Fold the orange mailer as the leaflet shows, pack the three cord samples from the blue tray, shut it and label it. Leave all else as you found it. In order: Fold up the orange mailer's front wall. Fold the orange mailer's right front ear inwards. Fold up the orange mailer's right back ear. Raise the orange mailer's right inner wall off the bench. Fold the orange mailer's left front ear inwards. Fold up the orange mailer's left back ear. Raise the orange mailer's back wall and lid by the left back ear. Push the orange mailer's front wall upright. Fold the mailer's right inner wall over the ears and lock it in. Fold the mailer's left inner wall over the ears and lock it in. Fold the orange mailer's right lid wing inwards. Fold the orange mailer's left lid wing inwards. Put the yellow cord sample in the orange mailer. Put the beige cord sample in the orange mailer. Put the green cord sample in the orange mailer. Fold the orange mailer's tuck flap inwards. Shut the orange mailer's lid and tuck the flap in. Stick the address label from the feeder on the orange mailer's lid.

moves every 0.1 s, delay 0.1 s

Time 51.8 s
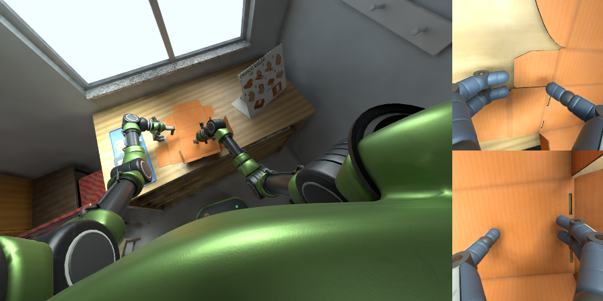C566 R465711362492595529594498534083t500450645i512549647m488552645e534651280 L406710367520598507592479533047t500533630i512468631m488468631e415632284

hold
hold
L501511500
L503519501
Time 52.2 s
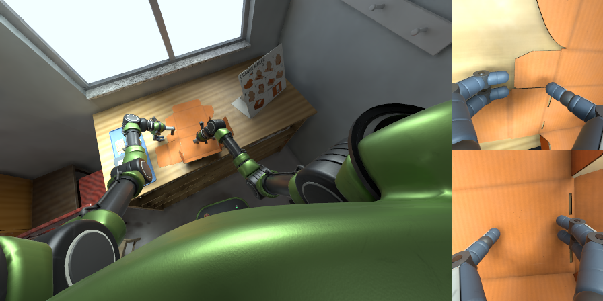C566 R465711362492595529594498534083t500450645i512549647m488552645e534651280 L406710367519598507592479533047t500533630i512468631m488468631e415632284

L506519502
L509511504
L511504504
L511500504
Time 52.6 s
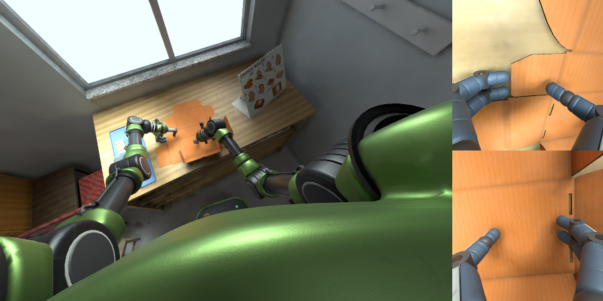C566 R465711362492595529594498534083t500450645i512549647m488552645e534651280 L408715368519598507592479533047t500533630i512468631m488468631e415629287

L508497502
L506494501500500499500i500501500
L505488501501500497500
L505482501502500494500i500504499m500504499
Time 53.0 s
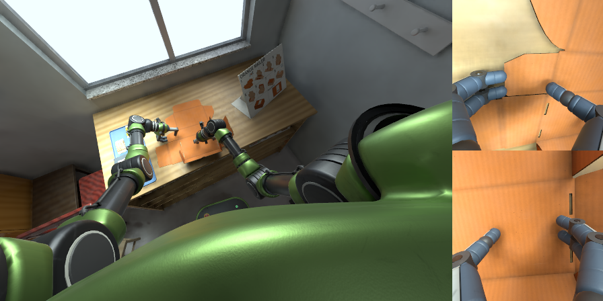C566 R465711362492595529594498533083t500451645i512549647m488552645e534651280 L410713368520598507592479533051t500533630i512464632m488464631e416631286

L507475502503500490500m500505499
L510471503504500487500i500506498m500506499
L516469505506500484500i500507498m500507499
L521470507507500482500i500508498m500508499
